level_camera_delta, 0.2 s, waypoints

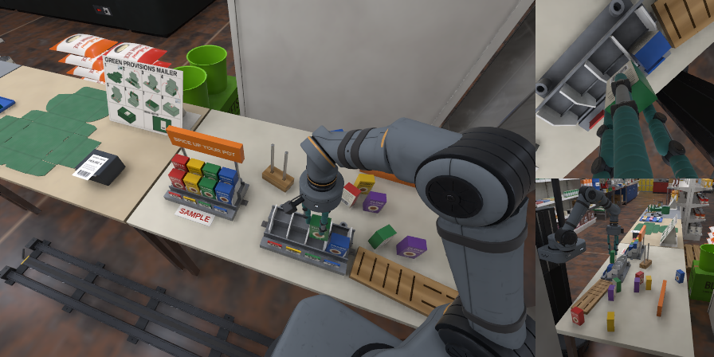R 146 636 309, 13 99 -4, 94 -13 -32, 42. Base. Camera 815, 0 81 59, 100 0 0

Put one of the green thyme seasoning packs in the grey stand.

R500503500500501499496
